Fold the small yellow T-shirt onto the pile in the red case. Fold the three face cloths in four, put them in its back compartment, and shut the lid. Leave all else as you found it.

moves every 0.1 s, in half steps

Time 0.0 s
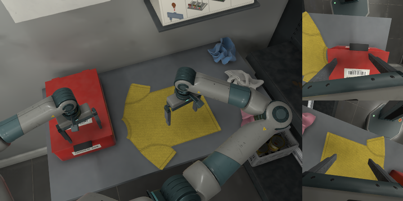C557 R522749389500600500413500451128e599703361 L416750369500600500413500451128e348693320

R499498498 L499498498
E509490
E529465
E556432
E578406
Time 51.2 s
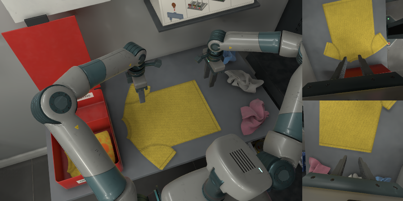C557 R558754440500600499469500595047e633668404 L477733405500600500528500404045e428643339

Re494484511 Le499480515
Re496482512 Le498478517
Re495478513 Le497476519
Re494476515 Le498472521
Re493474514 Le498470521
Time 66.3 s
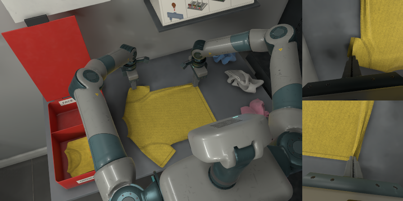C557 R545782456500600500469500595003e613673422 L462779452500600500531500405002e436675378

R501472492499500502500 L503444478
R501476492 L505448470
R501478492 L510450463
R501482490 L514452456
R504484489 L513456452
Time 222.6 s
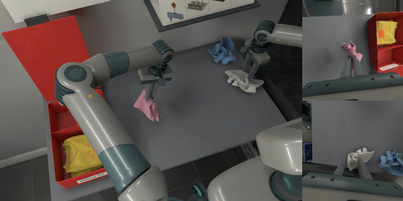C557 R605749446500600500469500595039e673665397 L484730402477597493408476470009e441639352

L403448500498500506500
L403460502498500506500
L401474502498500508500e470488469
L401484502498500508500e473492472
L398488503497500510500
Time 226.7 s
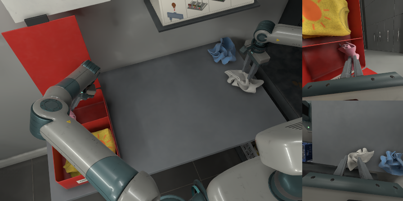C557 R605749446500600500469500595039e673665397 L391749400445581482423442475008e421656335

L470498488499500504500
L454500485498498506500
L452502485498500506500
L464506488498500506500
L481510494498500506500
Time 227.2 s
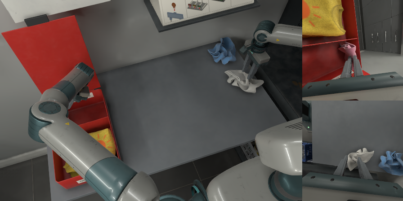C557 R605749446500600500469500595039e673665397 L383750397443580481425439475008e420657333

L502520501
L520528504
L533526509501500498500
L541520511502500494500
L548512513502500492500
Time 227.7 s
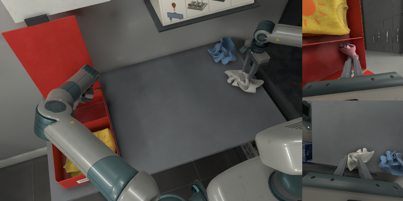C557 R605749446500600500469500595039e673665397 L388755399443580481424440475008e422660336

L551510512502500492500
L550510514503500490500
L550514514504500489500
L548518513505500485500
L546524513506500483500
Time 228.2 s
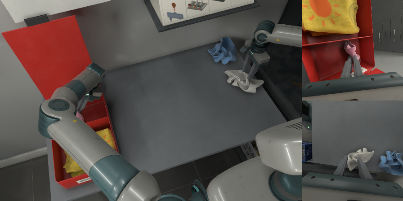C557 R605749446500600500469500595039e673665397 L399758403450585483420447473008e424662338

L544528512508500482500
L542532512509500480500
L539536510509500478500
L535538509508500475500
L533540509509500473500
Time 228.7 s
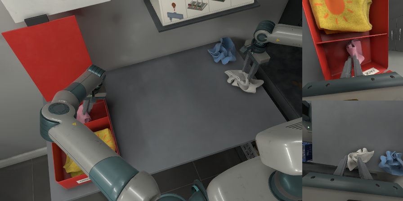C557 R605749446500600500469500595039e673665397 L407766405463592487413461471008e424665337

L531544508509500473500
L525546506511500474500
L522544505511500474500
L516538501509500478500
L510528501506500483500
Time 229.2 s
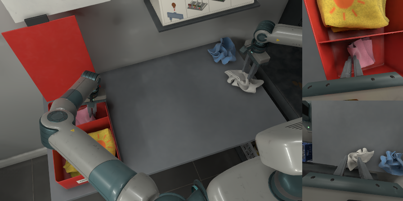C557 R605749446500600500469500595039e673665397 L412775407480598493407479469008e422672334

L506516500
hold
hold
L501498496503500499500
L501498496
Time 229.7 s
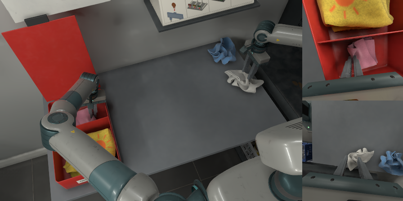C557 R605749446500600500469500595039e673665397 L412777407483598494407482469008e422673334

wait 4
L503498499
hold
L503498499
L503498497
hold
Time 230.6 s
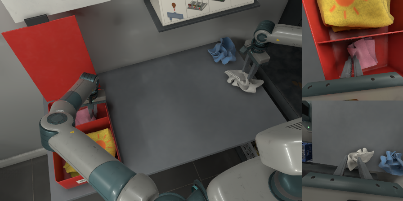C557 R605749446500600500469500595039e673665397 L413777407483598495407482469008e421673333

hold
L501498498
L501500498
L501504498
L501506498
hold
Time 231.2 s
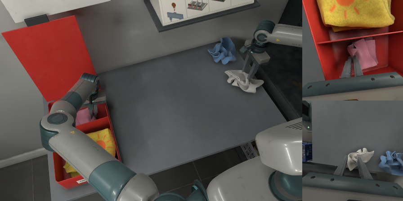C557 R605749446500600500469500595039e673665397 L413778407483598495407482469008e422674334

hold
hold
L501498498500500500514
hold
hold
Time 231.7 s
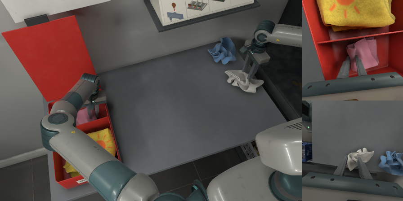C557 R605749446500600500469500595039e673665397 L413778407483598494407482469022e422674334

hold
hold
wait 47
L510494501500500500503
L522490505501500498504
L531478508501500496500
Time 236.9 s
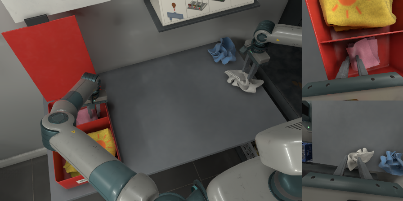C557 R605749446500600500469500595039e673665397 L415777408484599495407483469026e422674334

L531466508502500492500
L526454504504500489500
L516446501504500487500
L509442499504500489500
L501442496503500490500
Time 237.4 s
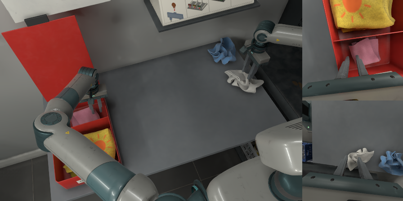C557 R605749446500600500469500595039e673665397 L419767409491600497406491468026e419669332

L496444492502500492500
L496442494502500492500
L494442492502500492500
L494442492502500492500e490474491
L495442490e491470489
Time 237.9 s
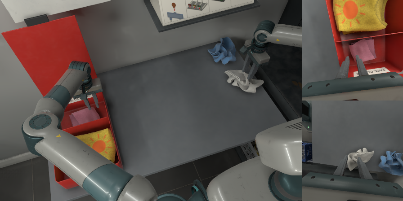C557 R605749446500600500469500595039e673665397 L418755408496600499405496468026e416664327

L494444487501500496500
L494444486499500496500
L494446486499500496500
L495454488501500496500
L497464491
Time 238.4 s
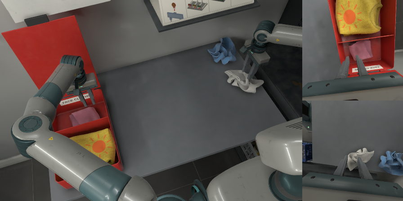C557 R605749446500600500469500595039e673665397 L417745406499600500405499468026e413658323

L498480493501500498500
hold
hold
hold
L491504489500502500505
L478512478501502498516
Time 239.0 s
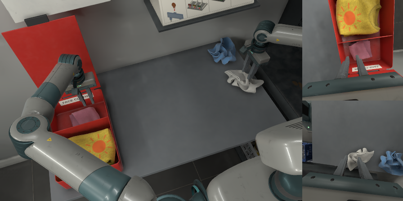C557 R605749446500600500469500595039e673665397 L416743405500600500405500468026e412657321

L462524467
L456534461501502496510
L454544460
L458548461501504496508
L464550467
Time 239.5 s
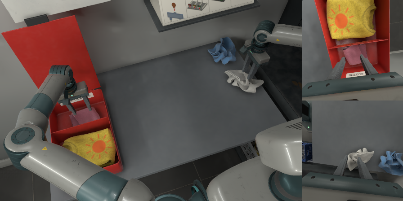C557 R605749446500600500469500595039e673665397 L407751398502600500405502470060e409661315

L471554472501504498500
L478558478503504499500
L481564481503504499505
L484568484503504499500
L489572488501504498500
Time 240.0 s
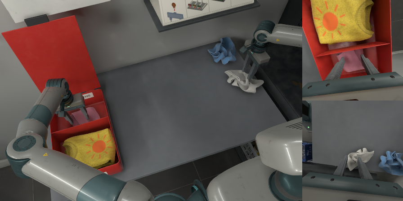C557 R605749446500600500469500595039e673665397 L402764393504600501404504473065e408668312

L494574492501504498500e513540519
L497570495e515536519
L499558497e514530521
L501544496
L503524499
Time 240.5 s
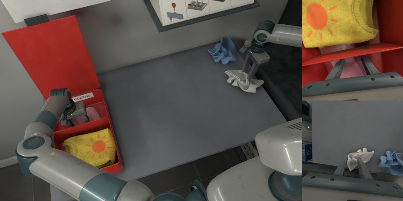C557 R605749446500600500469500595039e673665397 L401778392505600501403505475065e410675315

hold
hold
hold
hold
hold
L501500496
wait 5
L501500498500500500495
L499500497
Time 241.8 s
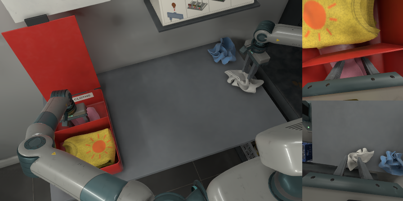C557 R605749446500600500469500595039e673665397 L401780392505600501403505475065e410676315

L497500497500500500490
L495500496500500500490
L493500496500500500490
L493502496500500500495
L496502494500500500492
